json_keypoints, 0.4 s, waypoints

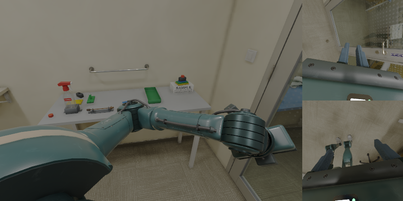R 370 -272 1095, 0 0 -100, 0 -100 0, 110. L 501 39 1110, 75 -25 -61, 29 -71 64, 19. Base. Head 46 30. Camera 92 65 1414, 61 62 -50, 72 -70 0
{"right": {"points": [370.8, -272.0, 1214.6, 370.5, -207.0, 1094.7, 370.1, -337.0, 1094.6]}, "left": {"points": [410.5, 68.7, 1183.5, 506.2, 25.0, 1122.6, 494.9, 52.6, 1097.4]}, "base": [0.0, 0.0, 0.000], "head": [0.799, 0.518]}

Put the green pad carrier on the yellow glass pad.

{"right": {"points": [370.5, -271.9, 1214.8, 370.3, -207.0, 1094.8, 369.9, -337.0, 1094.8]}, "left": {"points": [402.8, 171.2, 1226.3, 461.9, 123.7, 1127.8, 436.5, 179.6, 1107.0]}}
